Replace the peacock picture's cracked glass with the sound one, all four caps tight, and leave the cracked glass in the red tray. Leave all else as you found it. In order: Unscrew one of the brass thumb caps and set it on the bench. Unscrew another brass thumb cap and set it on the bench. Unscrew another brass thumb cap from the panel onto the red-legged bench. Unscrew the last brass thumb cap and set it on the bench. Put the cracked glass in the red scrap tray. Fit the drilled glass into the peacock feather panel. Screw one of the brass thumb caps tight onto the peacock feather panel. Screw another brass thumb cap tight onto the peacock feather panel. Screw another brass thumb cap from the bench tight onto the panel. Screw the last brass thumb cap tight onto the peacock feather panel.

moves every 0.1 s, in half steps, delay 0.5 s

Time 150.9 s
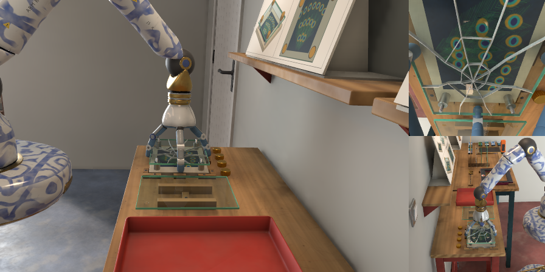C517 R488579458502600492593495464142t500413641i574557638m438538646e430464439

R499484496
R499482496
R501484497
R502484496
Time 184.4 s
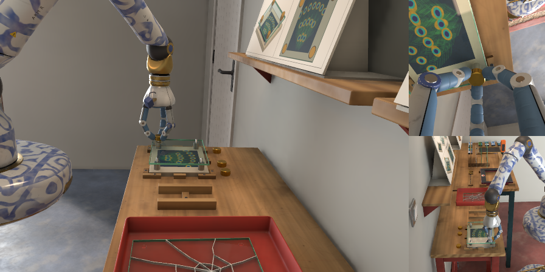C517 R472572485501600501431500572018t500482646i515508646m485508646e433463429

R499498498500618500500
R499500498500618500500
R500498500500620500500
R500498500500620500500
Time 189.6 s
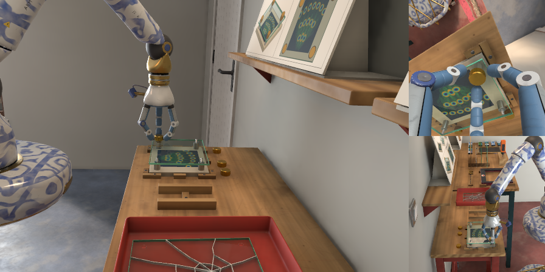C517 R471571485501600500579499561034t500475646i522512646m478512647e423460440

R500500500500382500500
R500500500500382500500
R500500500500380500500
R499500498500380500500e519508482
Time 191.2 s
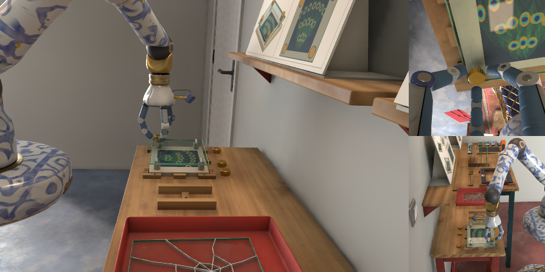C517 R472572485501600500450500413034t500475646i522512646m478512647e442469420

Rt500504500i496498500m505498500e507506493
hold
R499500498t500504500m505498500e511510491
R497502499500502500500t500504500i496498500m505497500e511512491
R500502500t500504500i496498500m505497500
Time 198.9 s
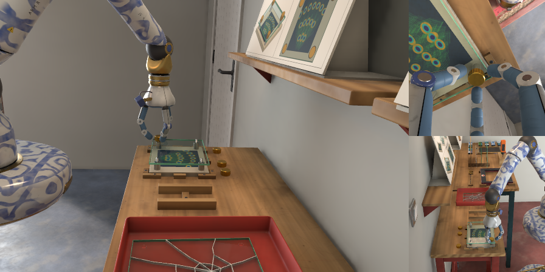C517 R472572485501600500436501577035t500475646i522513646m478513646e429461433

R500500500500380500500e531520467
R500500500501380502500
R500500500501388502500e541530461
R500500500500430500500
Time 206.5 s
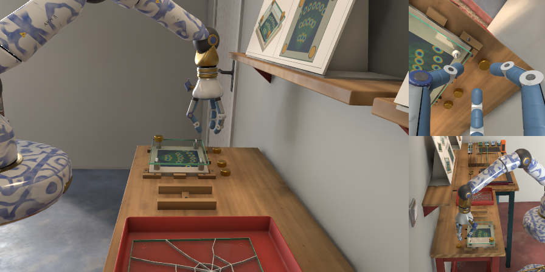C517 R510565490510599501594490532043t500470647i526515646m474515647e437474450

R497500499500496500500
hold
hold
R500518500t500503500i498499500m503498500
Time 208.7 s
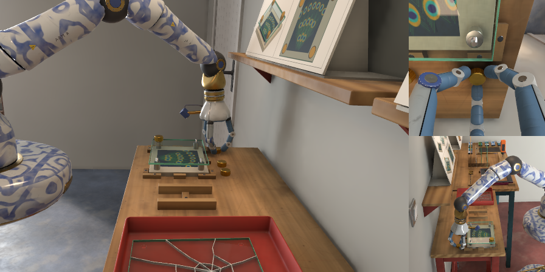C517 R515581490511599501539494592023t500482647i518510647m483510647e447484448

R499458498497466499500i487492492
R499454498493434500500
R499454498490408499500t500513494i486492492m516491491
R497458499489394498500t500514493i484491491m517490490
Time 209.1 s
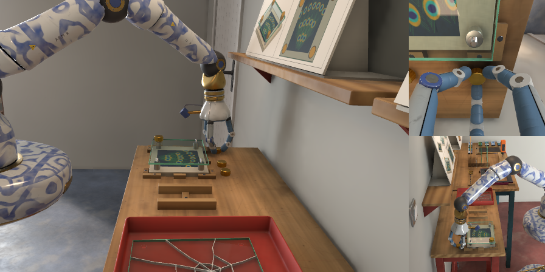C517 R515580490511599501539494592021t500482647i516509647m483510647e447484448

R489466498487388499500t500516492i482490489m519489489
R479474497489388502500i481489488m520488488
R473484496492390506500
R468492495492392510500
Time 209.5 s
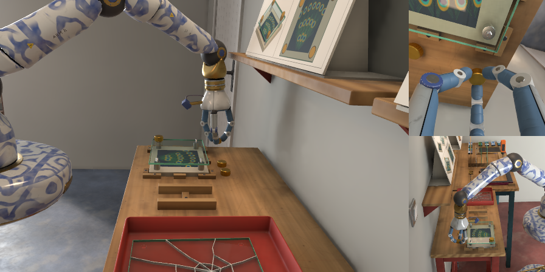C517 R515572490511599501508498600019t500483646i515509646m484509646e446481445

R467498493495394511500
R465500494498394511500
R467502493499394510500
R468508495501392509500
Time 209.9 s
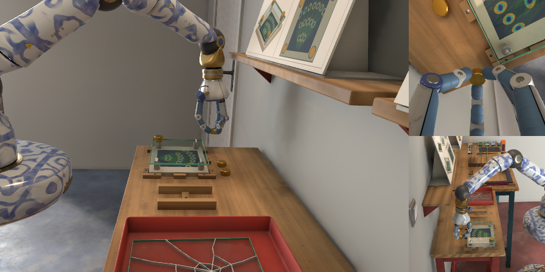C517 R512565490510600502433505574018t500484646i515509646m485509646e446478440

R475518495503392508500
R483524497504398507500
R493518500504436502500
R497506499503474501500
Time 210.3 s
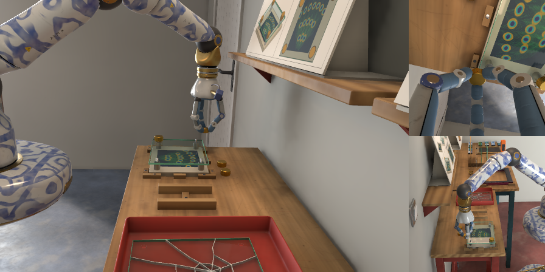C517 R504565489501600502400501505018t500484646i515509646m484509646e448478434

Rt500514493i485490491m517490490
Rt500511495i488492493m514492492
R501500502
R500502500
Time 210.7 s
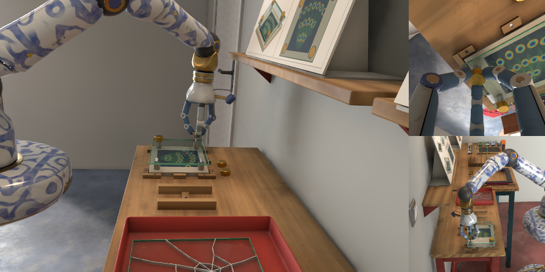C517 R500569488495600502423497437018t500484646i515509646m484509646e452481428

R500506500i487492493
R500508500
R500508500
R500506500
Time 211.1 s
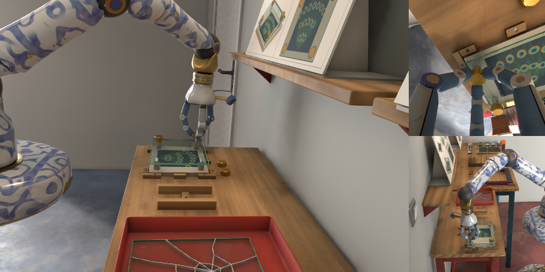C517 R500569488495600502426498433019t500484646i515509646m485509646e452482428

R500504500500504500500
R500502500500528500500
R501502497500556500500
R501500497500586500500t500513494i484492492m514489492
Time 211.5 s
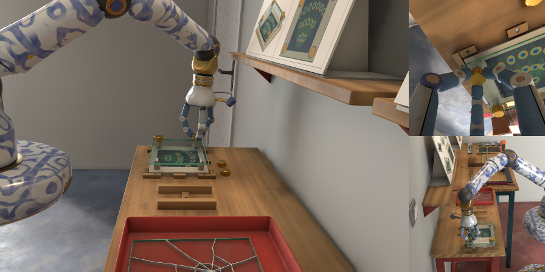C517 R500570488495600502426498433019t500484646i516508646m485510646e453482428

R501502497498606501500t500515493i482491490m516488491
R499502498497614499500t500516492i480490489m518487489
R499500498497618499500
R497500499497616499500i480490488
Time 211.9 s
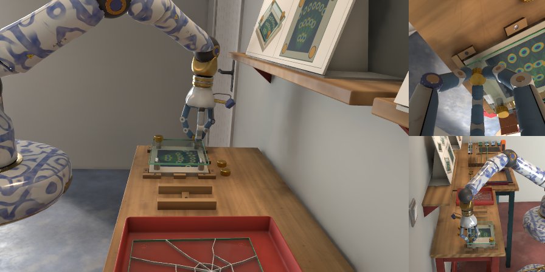C517 R500571488495600503418498444019t500484646i516508646m485510646e452482428

R497500499497616499500
R497500499496616501500
R500500500497618502500
R500500500497616502500
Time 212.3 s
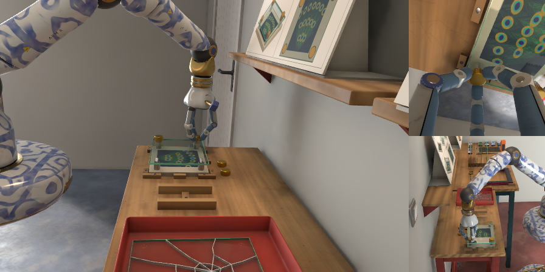C517 R500571488499600505401498516018t500484646i515509646m485509646e448478431

R500500500498616501500
R500500500499616503500
R500500500499618503500
R501502502499616503500
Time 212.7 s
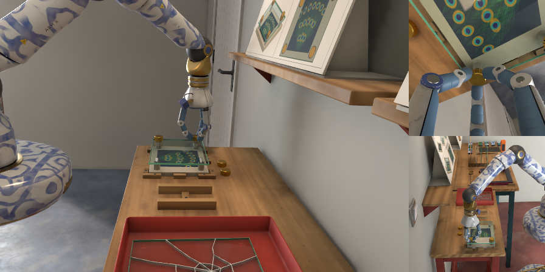C517 R499571488502600504439499579018t500484646i515509646m485509646e443474436

R501500502499618503500
R500500500501616502500
R502500499500616500500
R502500499500616500500
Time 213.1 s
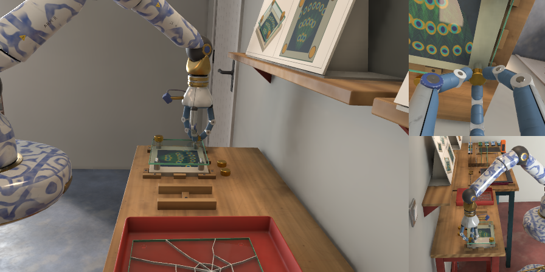C517 R499571488503600501520498598018t500484646i515509646m485509646e440473443

R502500499500618500500
R500500500500616500500
R500500500500618500500
R499500498500618500500
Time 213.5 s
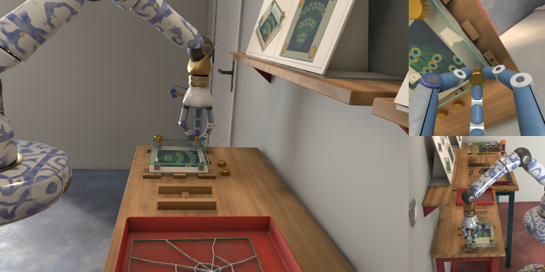C517 R499571488501600500587499549018t500484646i515509646m485509646e437473448

R499500498500616500500
R499500498500616500500e481508529
R499500498500616500500
R499500498499616498500
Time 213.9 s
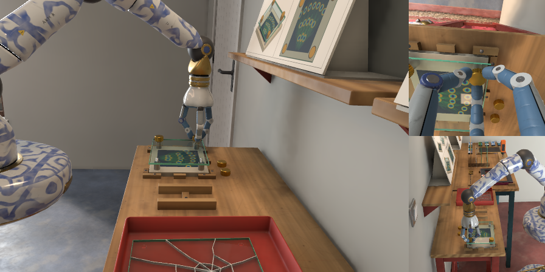C517 R499571488501600500590499457018t500484646i515509646m485509646e434474454

R499500498499618498500
R499500498500616500500
R499500498500618500500
R499500498500618500500
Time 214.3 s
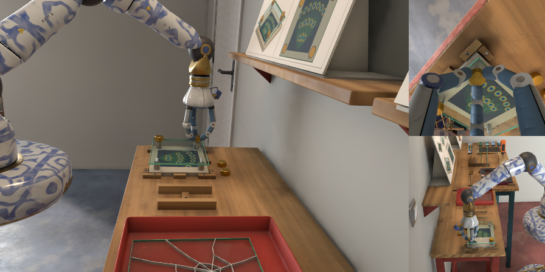C517 R499571488500600500527500404018t500484646i515509646m485509646e431475459

R499500498500608500500
R497500499500568500500
R497500499498526501500
hold
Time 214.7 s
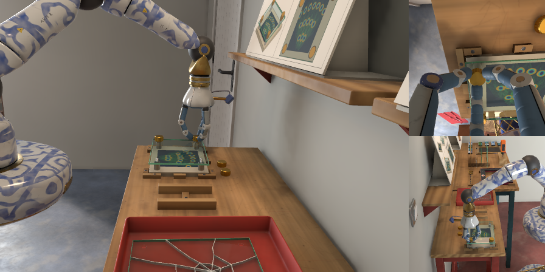C517 R499571488500600500445501416018t500484647i515508646m485509646e428477465

hold
Rt500513494i485492492m513490493
Rt500504498i495497498m505497498
R499498498499498498500t500499500i501500500m500501500
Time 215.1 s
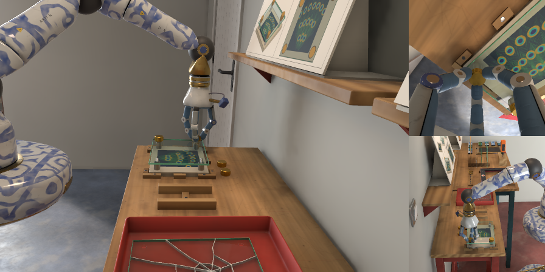C517 R499571488501600501406501465018t500484647i515508646m485509646e425479469

R499498498499494498500t500499500i501501500m499501500
R500500500500472500500t500499500i501501500m499501500
R500500500500444500500t500499500i502501500m498501500
R500500500500414500500t500494500i505503500m495503500
R500498500500394500500t500493499i505503500m494504500
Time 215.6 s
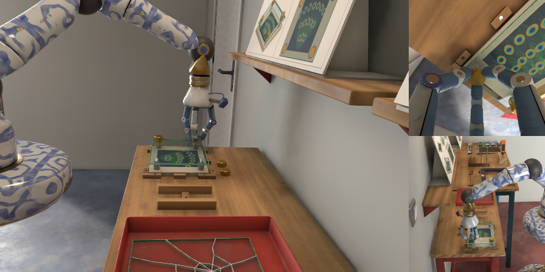C517 R499571488500600500406500465020t500482647i516508646m484509646e425480469

R502498499500386500500m496502500
R500500500500384500500t500498499m499501500
R498500501501384502500
R500500500501382502500t500501500
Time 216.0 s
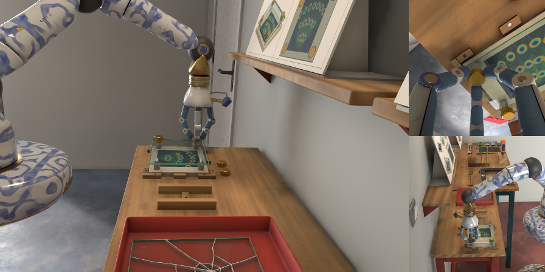C517 R499571488501600500420501440025t500480647i518510646m482510646e426479468

R502498499500382500500
R500498500500384500500
R497500499500384500500
R500500500500382500500
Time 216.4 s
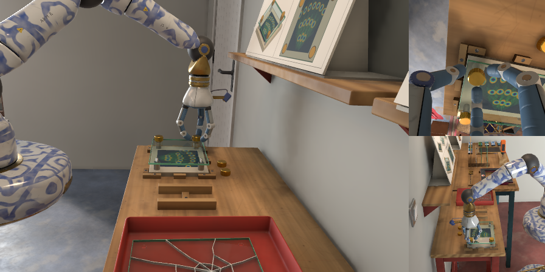C517 R499571488501600500491500400035t500474646i522512647m478513646e429476463

R500498500501382502500
R500498500501382502500
R500500500500384500500
R500500500500384500500
